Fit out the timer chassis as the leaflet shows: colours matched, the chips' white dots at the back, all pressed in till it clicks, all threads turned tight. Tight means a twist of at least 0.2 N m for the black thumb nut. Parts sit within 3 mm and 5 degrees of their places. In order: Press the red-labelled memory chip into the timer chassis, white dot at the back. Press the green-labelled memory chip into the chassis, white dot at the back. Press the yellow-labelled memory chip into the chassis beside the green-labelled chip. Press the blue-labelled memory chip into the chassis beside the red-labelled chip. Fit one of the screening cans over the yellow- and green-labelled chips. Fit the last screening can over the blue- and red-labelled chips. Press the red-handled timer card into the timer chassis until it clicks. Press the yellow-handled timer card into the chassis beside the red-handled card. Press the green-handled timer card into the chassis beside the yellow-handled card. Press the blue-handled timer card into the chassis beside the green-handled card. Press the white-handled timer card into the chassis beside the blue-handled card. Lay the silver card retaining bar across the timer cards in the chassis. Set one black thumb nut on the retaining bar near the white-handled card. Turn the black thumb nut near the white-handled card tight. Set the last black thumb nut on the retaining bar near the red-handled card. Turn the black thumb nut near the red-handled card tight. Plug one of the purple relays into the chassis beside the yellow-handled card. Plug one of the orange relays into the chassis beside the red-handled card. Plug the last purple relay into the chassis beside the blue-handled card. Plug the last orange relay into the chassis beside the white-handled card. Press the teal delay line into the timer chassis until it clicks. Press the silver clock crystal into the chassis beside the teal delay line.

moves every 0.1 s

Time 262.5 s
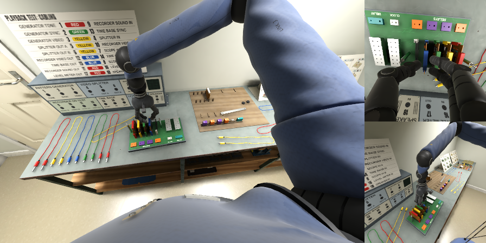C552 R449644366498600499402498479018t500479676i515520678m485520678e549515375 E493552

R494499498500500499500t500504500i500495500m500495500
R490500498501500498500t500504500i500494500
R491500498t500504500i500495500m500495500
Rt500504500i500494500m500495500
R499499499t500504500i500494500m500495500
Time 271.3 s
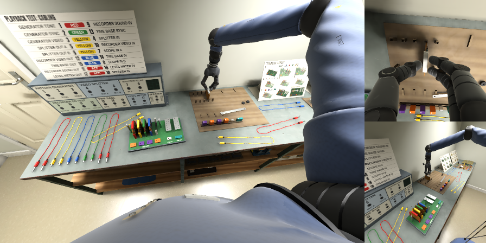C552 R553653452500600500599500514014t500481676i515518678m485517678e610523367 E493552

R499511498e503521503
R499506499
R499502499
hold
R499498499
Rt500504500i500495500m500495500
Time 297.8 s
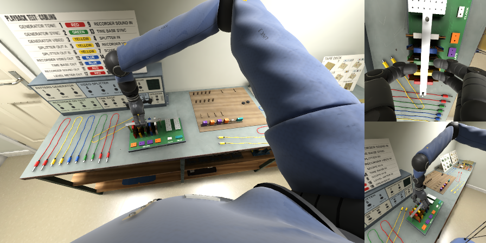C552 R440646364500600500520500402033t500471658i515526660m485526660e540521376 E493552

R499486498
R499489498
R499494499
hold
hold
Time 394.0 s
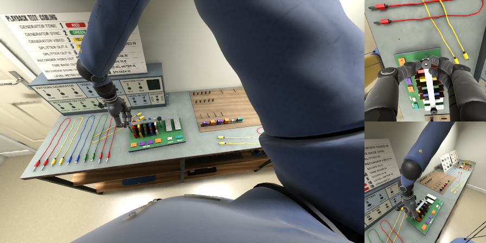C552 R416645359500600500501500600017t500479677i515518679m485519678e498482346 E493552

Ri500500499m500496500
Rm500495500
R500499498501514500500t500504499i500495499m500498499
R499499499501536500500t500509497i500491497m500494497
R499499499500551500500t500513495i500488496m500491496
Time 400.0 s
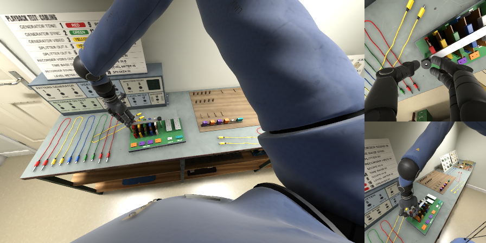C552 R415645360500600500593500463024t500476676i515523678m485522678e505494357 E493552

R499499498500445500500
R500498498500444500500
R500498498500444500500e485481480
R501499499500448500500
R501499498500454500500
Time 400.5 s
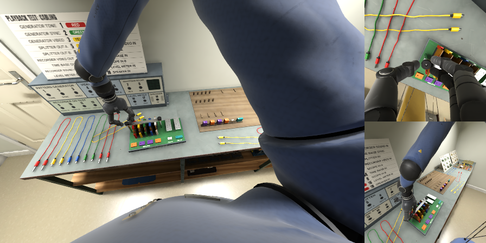C552 R415645359500600501578499563024t500476676i515523678m485522678e497482346 E493552

R501499498499456500500e493493492
R501499499499456500500e500502502
R501500499500457500500t500501500i500498500m500499500e500502501
R501500499500461500500t500505500i500495500m500496500e500503501
R501499499500467500500i500495500e504506507
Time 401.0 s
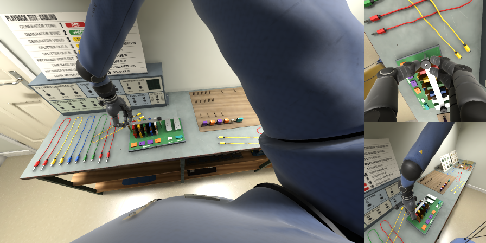C552 R416645359500600500514500599019t500478677i515520678m485520678e495480343 E493552

R500499498500479500500t500505500i500495500m500496500e506510511
R501499499500491500500t500499500i500495500m500501500
Rt500502499i500499499m500499500
R500499499t500507497i500496498m500495498
Rt500510497i500495498m500494498
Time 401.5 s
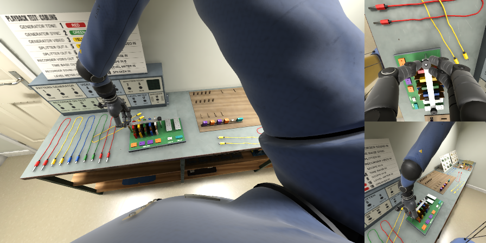C552 R416645359500600500501500600015t500481676i515517678m485519678e497482346 E493552

R500499499500516500500t500507498m500496499
R499499500500538500500t500507498m500495499
R499500500500552500500t500508497i500493498m500493498
R499500500501556500500t500510496i500492497m500492497
R499500500501556500500t500511496i500492497m500491497
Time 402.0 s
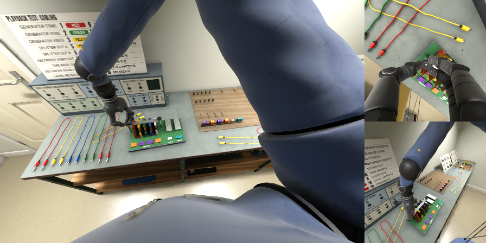C552 R415645359500600500569500573013t500481676i515516678m485518678e503490353 E493552

R499500500500555500500t500513495i500491497m500491497e512524518
R500500500500555500500
R500500500501554500500
R500500500501553500500
R500500499500553500500e510524514
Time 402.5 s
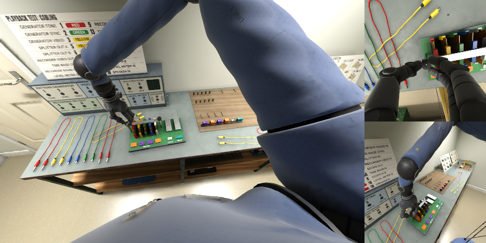C552 R415645360500600500599500484013t500482676i515516678m485518678e510502362 E493552

R500500499500553500500
R500500499500554500500
R500501499500553500500
R500500499500553500500e505523509
R500500499500553499500
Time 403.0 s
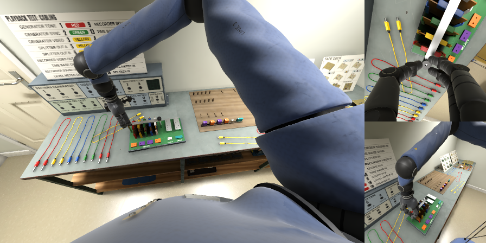C552 R416645360500600500543500410012t500482676i515516678m485518678e515513368 E493552

R500500498501553499500
R500500498501552500500
R500501498501552500500e505522507
R500501498500551500500
R500500498500551500500
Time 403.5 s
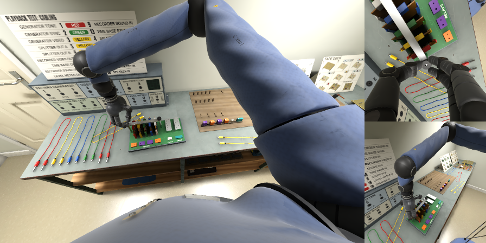C552 R416645360500600500453500412012t500482676i515516678m485518678e518524372 E493552

R500501498500551500500e504519505
R500501498501551500500
R499500498501550500500
R499501498500550500500
R499501498500550500500
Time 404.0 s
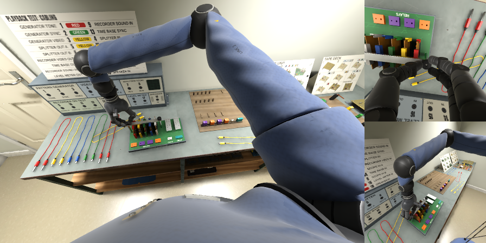C552 R417645360500600500401500484012t500482676i515516678m485518678e520534374 E493552

R499501498501550500500e501513502
R499501498501548500500e499494499
R499500498501546500500
R499500499500547500500e501506501
R499501500500549500500t500510496i500495498m500488496
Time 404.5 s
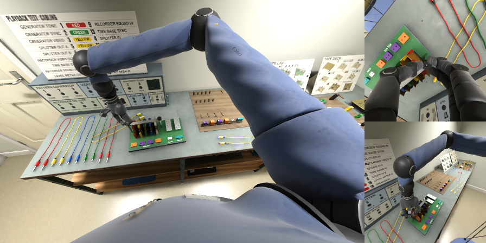C552 R416645359500600500423500564011t500483676i515513677m485520678e521536375 E493552

R499501500501536500500
R500502500501517500500
Ri500499499m500486494
R500499499500499500500
hold
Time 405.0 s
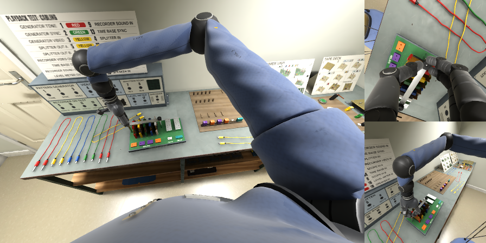C552 R416645359500600500440500580009t500484675i515511676m485519678e520539375 E493552

hold
Rt500505498i500502501m500491497
Rt500501500i500505503m500494499
R500500499500497500500i500504502m500496499
R500501500500490500500t500501500i500501500m500498499e498487498
R500503500501480500500t500500499m500500499e497475496
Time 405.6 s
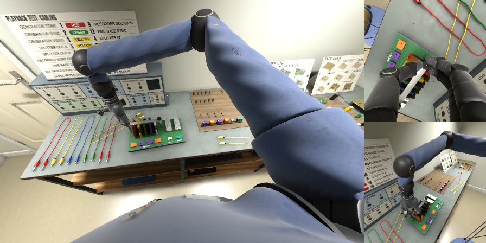C552 R416645359500600500433500574010t500482676i515511676m485519677e520537375 E493552

R501502500501466500500t500498500i500502500m500502500
R501501500500454499500t500498499i500504500m500504500e497481496
R500502501500448499500t500498500i500503500
R499501501500448499500i500502500e495481495
R500500500500449500500m500499500
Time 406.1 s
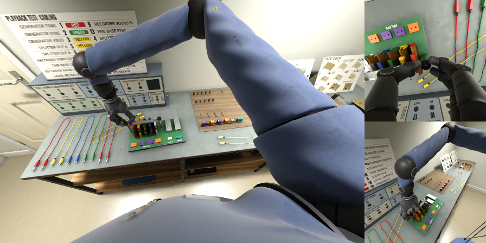C552 R416646359500600501400500500019t500479676i515517676m485523677e518525372 E493552

R500498500500449500500t500500499e496479494
R500498500500450500500
R498498500500450500500i500499500
R498499500500449499500t500501500e492481492
R498499500500448499500
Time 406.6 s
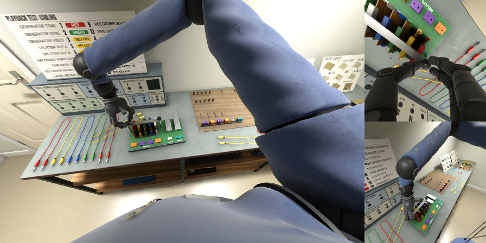C552 R416645360500600501439501421018t500478675i515517676m485521677e515515369 E493552

R498499500500450500500
R499500500499459500500i500498499e497494497
R499500500500471500500t500502500
R500500499500486500500i500497499
hold
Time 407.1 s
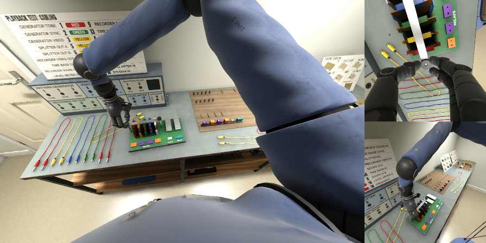C552 R416646360500600500488500401018t500479676i515518676m485521677e513509366 E493552

R500500499500500500500i500496499
Ri500495498
hold
R499499499
Rt500502499i500495498
R500500499
Ri500494498
R500501499
R500502499t500498501i500503502m500497501
Rt500497501i500505502
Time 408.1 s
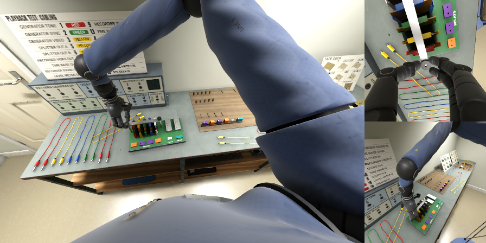C552 R416646360500600500488500401019t500478676i515518677m485520678e513510366 E493552

R500501499500501500500m500496500
Rm500495500
R499499498500502500500m500495500
Rt500510497i500493498m500493497
R500499499t500524490i500482493m500483492
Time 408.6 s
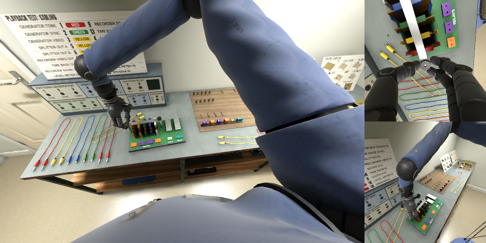C552 R416647360500600500485500401015t500479676i515518677m485515677e513510367 E493552

Rt500530485i500477490m500478489
Rt500527487i500482493m500480491
R500498498500501500500t500530483i500478490m500476488
R500498498500506500500t500532483i500477490m500476488
R501498498501511500500
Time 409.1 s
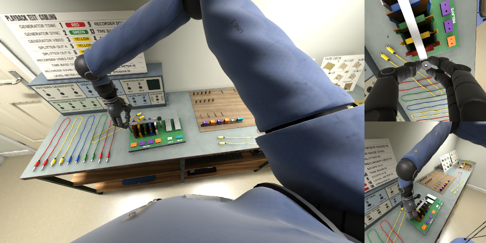C552 R416647360500600500480500402011t500481675i515516676m485513676e513511367 E493552

R501498498501514500500
R501498498500516500500
R501498498500518500500
R501498498500516500500
R501498498500511500500
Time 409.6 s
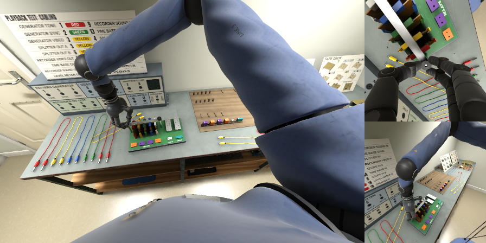C552 R416647360500600500455500411011t500481675i515516676m485513676e515515368 E493552

R501498498500507500500
R501498497500505500500
R501498497500505500500
R501498497500505499500
R501498497500505499500
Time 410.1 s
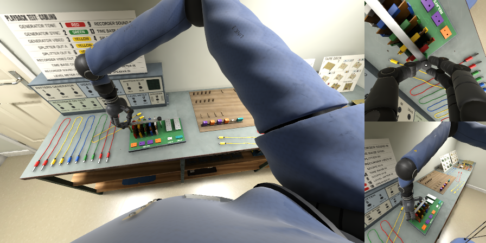C552 R416647360500600500448500414011t500481675i515516676m485513676e516516369 E493552

hold
R500499499500499500500
R500499499500499500500
hold
Ri500476489m500477489
hold
Rt500526487i500481492m500481492
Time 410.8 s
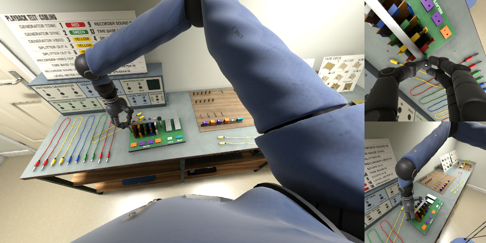C552 R416647360500600500448500414011t500481675i515516676m485513677e515516369 E493552

R500498498t500510496i500492497m500493497
Rt500499500i500501500m500501500
R500497499t500498500i500502500m500502500
R500497499t500498500i500503500m500502500
R500497499t500498500i500503500m500502500
R500496499
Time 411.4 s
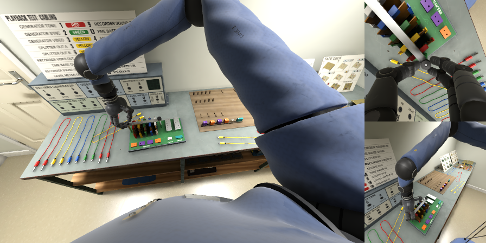C552 R416646360500600500448500415019t500477675i515520676m485517677e515516369 E493552

R500491499m500501499
R501486499t500501499
R506480500t500501500m500501500
R513477501500501500500t500499501i500502501m500506501
R526479503500505500500t500497501i500503501m500506501
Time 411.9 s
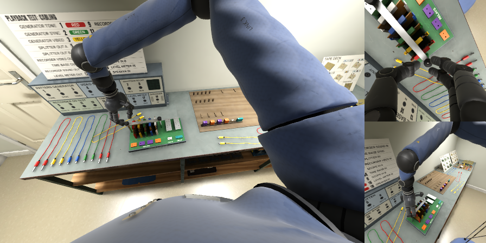C552 R420638361500600500447500415022t500477676i515521677m485521677e520511369 E493552

R538487504500509500500t500497501i500503501m500505501e538491507
R550494506500516500500i500503501m500503501e548497510
R558499507500524500500t500498501e557505512
R562501507500529500500e561508511
R562502507500531499500t500499500e561509508
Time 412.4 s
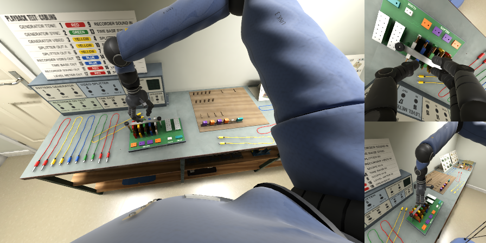C552 R444636364499600501423500437028t500474677i515525678m485524678e545510374 E493552

R562501507499532499500e561509505
R561501507499533499500e562509502
R561501507500533499500e562508499
R560502507500532499500e556493492
R560501507500532499500e555487488
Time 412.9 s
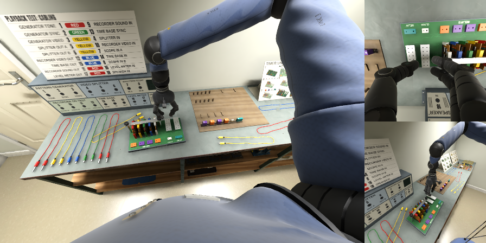C552 R480637369500600500400500496029t500473676i515525678m485524678e577512373 E493552

R559500507500532499500e558495487
R560501507500532500500e563506486
R561501508500532500500e564509483
R561501508500532499500e562510481
R561501507500532499500e559511478
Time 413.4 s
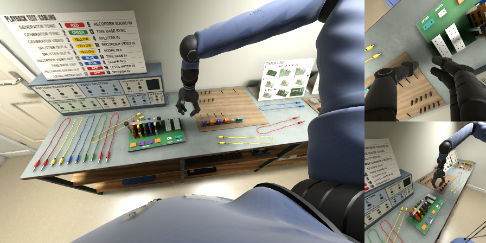C552 R508638373499600501412499547029t500473676i515525678m485524678e609512364 E493552

R560500507500532499500e559510475
R560500507500532499500e558510472
R560501507500532499500e555511470
R560501507500532499500e553512468
R556501507500529500500e549512467
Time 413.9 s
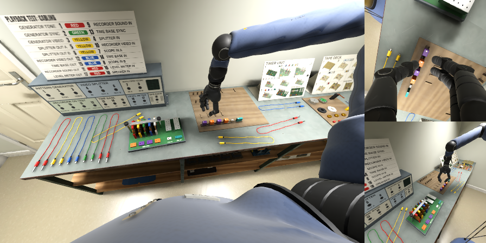C552 R543639378500600500458500591029t500473676i515525678m485524678e638518349 E493552

R553502506500526500500e543513468
R544507505500520499500e535514474
R537514504500514499500e526515480
R526523503500509499500
R516527502501505499500
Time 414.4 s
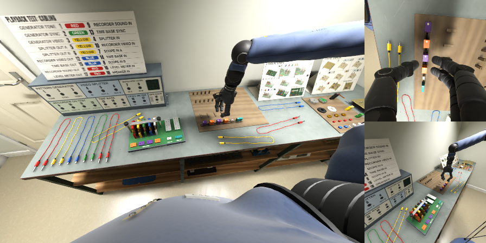C552 R563647381499600500485500599029t500473676i515525678m485524678e654525337 E493552

R507525500501502499500
R503520500
R500514499
R500510499e501513501
R499506498e502511500
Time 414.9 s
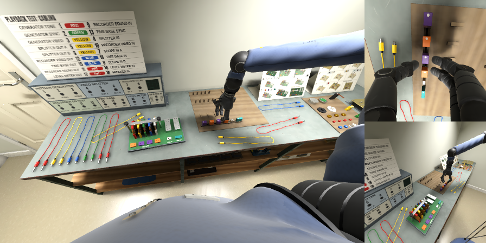C552 R565656381500600500486500599029t500473676i515525678m485524678e655531338 E493552

R499502499
R499499499
R499499499
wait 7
R499498499
hold
hold
hold
R499503499
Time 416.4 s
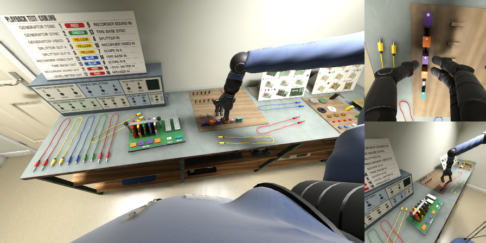C552 R564657381500600500486500599029t500473676i515525678m485524678e655532338 E493552

R499507499
R499512500
R499514500500501500500
R499513499
R499510498
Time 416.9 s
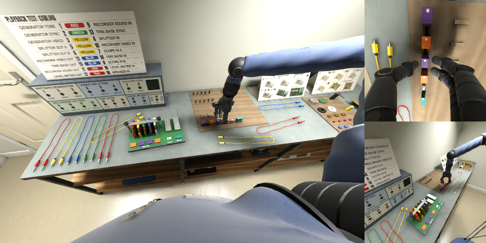C552 R564663381500600500487500599029t500473676i515525678m485524678e655536339 E493552

R499507499
R499504499
R499502499
hold
hold
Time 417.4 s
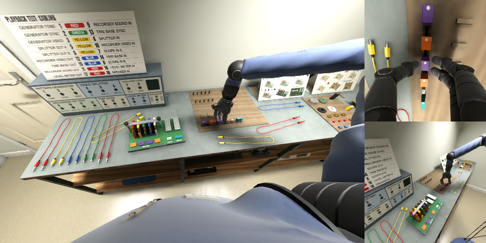C552 R564666381500600500487500599029t500473676i515525678m485524678e654537340 E493552

R499498499t500504500i500496500m500496500
Rt500505500i500495500m500495500
Rt500505500i500495500m500495500
Rt500505500i500495500m500495500
Rt500502500i500495500m500495500
Rt500506498i500495498m500495498
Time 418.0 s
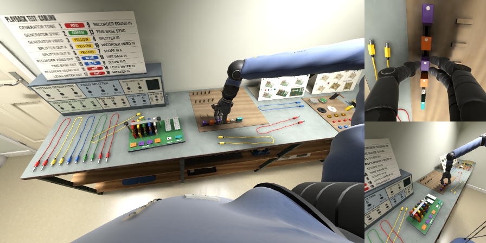C552 R564666381500600500487500599018t500478677i515519679m485519679e654537340 E493552

Rt500520491i500485494m500485494
Rt500533482i500476488m500475488
Rt500536479i500472486m500472486
Rm500471486
Rt500535481
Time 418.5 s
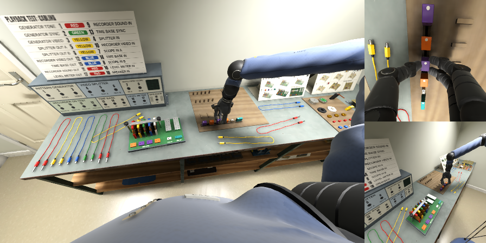C552 R564666381500600500487500599014t500481675i515518677m485518678e654537340 E493552

hold
hold
R499492499
R499483499500499500500e501492497
R496472498500497500500e501484496
R492464497500494500500
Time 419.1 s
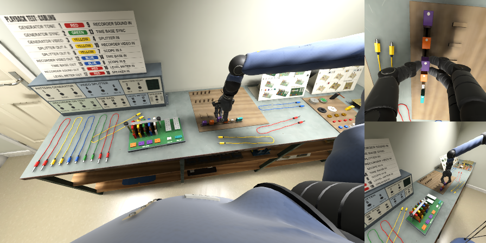C552 R563658381500600500484500599014t500481675i515518677m485518678e655533339 E493552

R486465494500487500500
R481472493500480500500
R476482492499474499500
R473489491499469499500e482490515
R474494491500467500500e483492513
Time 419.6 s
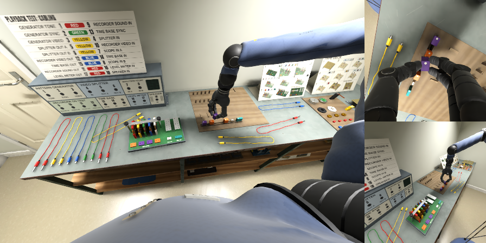C552 R554648378500600500449500586014t500481675i515518677m485518678e649526343 E493552

R476496492500467500500e485494512
R478498491500467500500e486496511
R478498492499466500500e484496512
R478498492499467500500e486497511
R477498492500467501500e485497510
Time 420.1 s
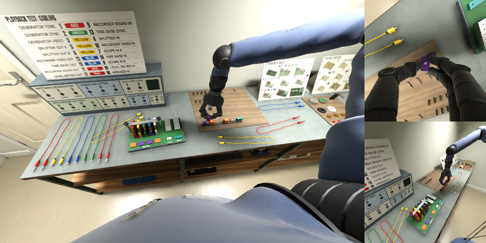C552 R542648373500600500407500536014t500481675i515518677m485518678e640523350 E493552

R478499492500467501500e484497510
R478498492500467500500
R477498492500466500500
R478498492500466500500
R478498492500467500500e482495510
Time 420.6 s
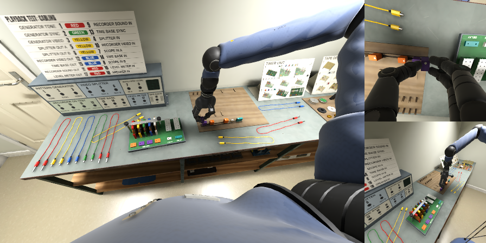C552 R532648370500600500402500482014t500481675i515518677m485518678e630521356 E493552

R478498492500467500500e480494510
R478498492500467501500e483495508
R478498491500467501500
R478498492500467500500
R478498492500466500500
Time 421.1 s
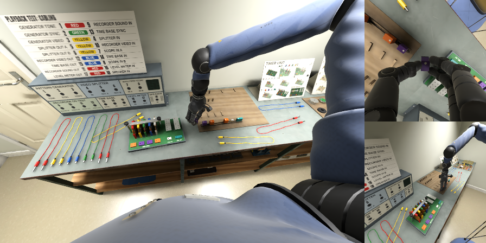C552 R520647366500600500429500429014t500481675i515518677m485518678e618517361 E493552

R478498492500467500500e478497509
R478498491500467500500e479494508
R478498492500467500500e478496508
R478499492500466501500e480496506
R478498492500467501500e480497506
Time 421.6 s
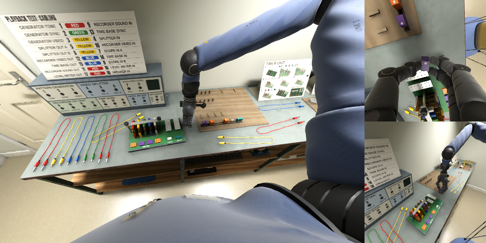C552 R508647362500600500488500401014t500481675i515518677m485518678e606514366 E493552

R478498491500466500500t500534482i500471486e478498507
R478498492500466500500e478496506
R477499492500466500500
R478498492500467500500
R478498491500467500500
